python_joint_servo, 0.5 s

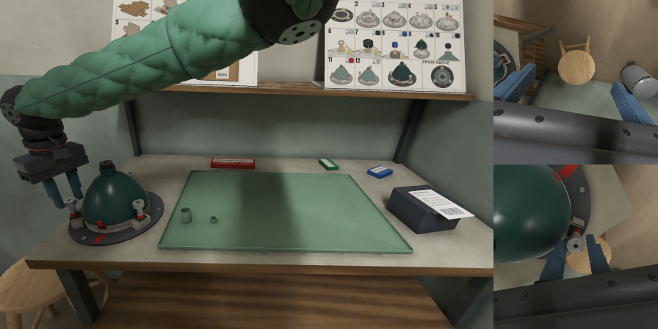R joints 69 7 -105 82 70 -71 15, 691 185 83, 0 0 -100, -91 41 0, 30. L joints 20 70 -30 124 69 -93 42, 571 438 296, 0 0 -100, 0 100 0, 110. Torso joints 929. Base. Camera 256 -224 401, 90 -1 -44, 1 -100 3
right.servo_j([1.200, 0.124, -1.829, 1.425, 1.220, -1.232, 0.259])
right.gripper.move(0.030)
left.servo_j([0.340, 1.217, -0.527, 2.169, 1.198, -1.623, 0.737])
left.gripper.move(0.110)
torso.move(0.929)
base.move(0.000, 0.000, 0.000)

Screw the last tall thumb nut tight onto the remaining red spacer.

right.servo_j([1.271, 0.100, -1.928, 1.424, 1.297, -1.158, -0.844])
